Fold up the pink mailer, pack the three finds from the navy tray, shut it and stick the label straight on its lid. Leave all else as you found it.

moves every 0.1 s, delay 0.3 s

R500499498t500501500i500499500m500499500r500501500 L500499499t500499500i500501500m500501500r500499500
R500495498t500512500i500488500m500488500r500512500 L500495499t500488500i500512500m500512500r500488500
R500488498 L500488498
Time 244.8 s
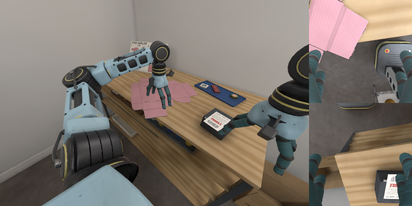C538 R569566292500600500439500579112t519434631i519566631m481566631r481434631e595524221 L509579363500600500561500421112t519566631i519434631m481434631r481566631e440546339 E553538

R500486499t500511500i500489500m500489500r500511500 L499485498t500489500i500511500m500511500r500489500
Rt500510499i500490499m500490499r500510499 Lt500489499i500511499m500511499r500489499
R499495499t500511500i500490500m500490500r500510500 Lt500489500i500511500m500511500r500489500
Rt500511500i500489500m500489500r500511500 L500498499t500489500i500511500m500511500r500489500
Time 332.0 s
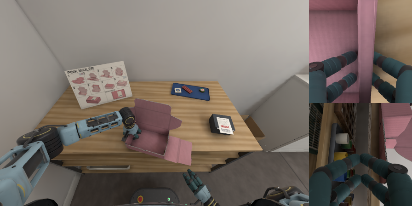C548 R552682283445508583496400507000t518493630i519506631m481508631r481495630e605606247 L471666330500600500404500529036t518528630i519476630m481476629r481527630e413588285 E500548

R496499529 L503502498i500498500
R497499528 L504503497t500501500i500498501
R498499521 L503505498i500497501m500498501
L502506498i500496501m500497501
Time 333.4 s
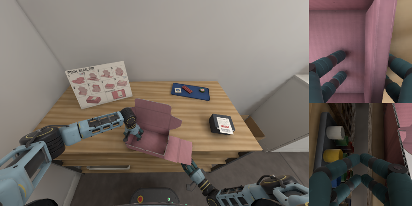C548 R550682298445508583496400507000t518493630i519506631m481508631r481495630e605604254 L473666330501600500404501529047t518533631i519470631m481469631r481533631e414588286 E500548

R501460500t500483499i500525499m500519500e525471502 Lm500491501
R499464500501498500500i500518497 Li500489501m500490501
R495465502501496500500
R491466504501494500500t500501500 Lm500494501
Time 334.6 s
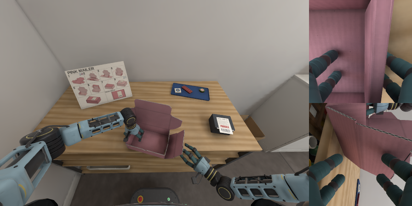C548 R544652304428511569492401508054t518466631i519537630m481533631r481467631e622581257 L473666330502600500404502529057t518533631i519460632m481462632r481533631e414588286 E500548

R482499520495482492500i500498501 Li500510500m500505500
R483499518493483488500 Li500511499m500506500
R482499515492484485500e496480525 Li500511499
R481498513492485482500i500499500e495477526 Li500512499m500506500
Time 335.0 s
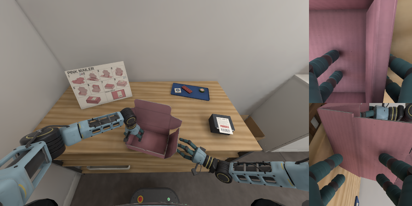C548 R539651310417516554487401509051t518466631i519534631m481533631r481467631e621578263 L473666330502600500404502529056t518533631i519461632m481463632r481533631e414588286 E500548

R481497511491486479500e494475526 Li500511499m500507500
R479496510490489474500
R479496509489492469500 Lm500508500
R477495509490493467500
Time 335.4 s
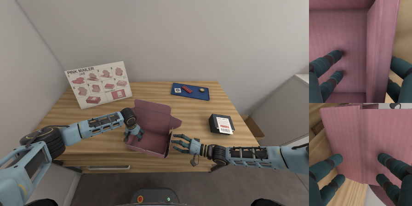C548 R532651315413537534466407514050t518466631i519533631m481533631r481467631e620571271 L473666330502600500404502529050t518533631i519467631m481464631r481533631e414588286 E500548

R478496508490495465500 Li500503500m500508500
R479499507489497463500
R482501506489499461500e423442556 Li500499501
R483503506490500460500i500503501e416450546 Li500498501m500505500
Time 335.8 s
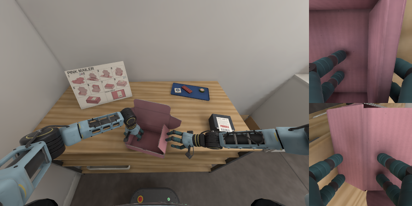C548 R526650317428567521436425519048t518466631i519530631m481533631r481467631e612558284 L473666330502600500404501529044t518533631i519473630m481468631r481533631e413588286 E500548

R486503503491500467500i500503501e429469531 Li500497501
R489502500494500478500i500503500e454483517 Li500496501
Li500495501
Li500495501
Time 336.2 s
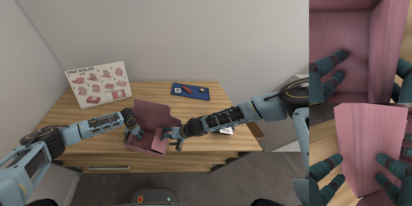C548 R522651319457590513414456524049t518466631i519532631m481533631r481467631e590542299 L473666330502600500404502529045t518533631i519472631m481467631r481533631e414588285 E500548

Li500494501m500507500
Rm500500499 Li500493501
R498501498499499499500t500505500i500496500m500495500r500505500 Li500492501
R496504493498499495500i500495500e494506503 Li500491501
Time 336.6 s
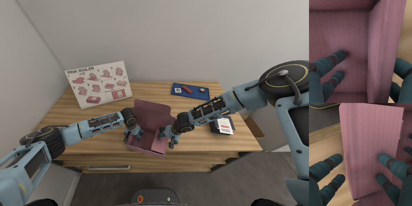C548 R521651319470595509409469526051t518466631i519534631m481533631r481467631e584540301 L473666330502600500404502529046t518533631i519471631m481466631r481533631e414588285 E500548

R493509488497499490500t500505500m500495500r500505500e489511505 Li500491501
R494514488496499486500t500505500i500495500m500495500r500505500e484520507 Li500491501m500508500
R496518492495500483500t500505500i500495500m500495500r500505500e479523508 Li500491501
R499520496495500484500t500505500i500499500m500499500r500505500e483525506
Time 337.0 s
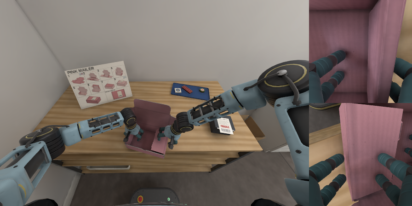C548 R521652318473596508408471526045t518470631i519532631m481531631r481470631e583542302 L473666330502600500404502529047t518533631i519470631m481466631r481533631e414588285 E500548

R500521497496500486500t500499500i500501500m500501500r500505500e485528505 Le504500503
R502520498497500488500t501500500i500498500m500498500r500502500e488526503 Li500493501m500509500
R503517499498500491500t500505499i500490498m500490498r500508498e493524501
R504513499498500494500m500489498e497518500
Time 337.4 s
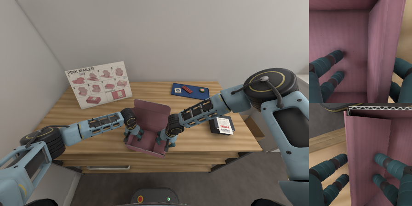C548 R520658316491600502404491526037t518475631i519529631m481528631r481476631e577549304 L473666330502600500404502529050t518533631i519467631m481466631r481533631e414588285 E500548

R504509499i500491498m500490498r500507498e502513499
R505506499t500505499i500492498m500492498r500507498e507510498 Li500494501m500510499
R505504499t500505499i500492499m500492499r500508498e507510498
R505503499t500505499i500491498m500491498r500509498e510510497 Lm500510499
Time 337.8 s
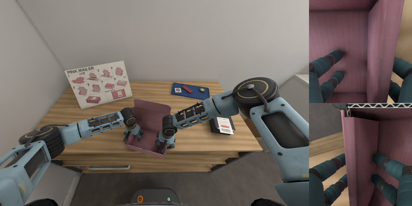C548 R521663315499600500404499526025t518480630i519521630m481521630r481481630e576556304 L473667330502600500404502529051t518533631i519466631m481466631r481533631e414588286 E500548

R506504498t500505499i500490498m500489498e509510497
R506505498i500488497m500487497r500510497e508511497 Li500496501
R505506499t500505498i500487496m500486496r500511496e507511497 Lm500505500
R505506499t500505498i500485495m500484495e506512497 L500504498i500497501m500504500
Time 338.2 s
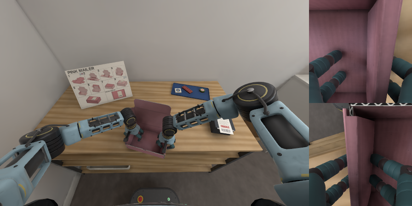C548 R522663315499600500404499526021t518483630i519521630m481521630r481484630e579558303 L473666330502600500404502529052t518533631i519465631m481470631r481533631e415588286 E500548

Rt500506498i500484495m500483494r500512495e506511497 L500502498m500503500
R505506499t500506498i500483494m500482494r500514494 L500500498i500498501
Rt500508497r500515494 L500499499i500499501m500501500
Ri500481494m500481493r500516493 Li500500501m500499500
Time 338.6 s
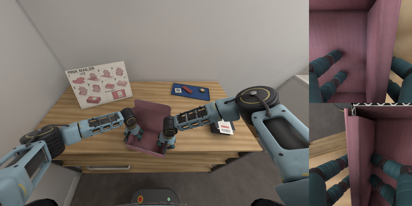C548 R522663315499600500404499526020t518484629i519520630m481520630r481484630e582561302 L473666330502600500404502529053t518533631i519464631m481471631r481533631e415588286 E500548

Rt500509496i500481493m500480492r500517492 L501499500i500502500m500496500
Rt500510496i500479492m500478492r500518492 Li500503500m500495500
Ri500478492m500477491r500520491 Li500504500
Rt500511495i500477491r500521490 Li500504500
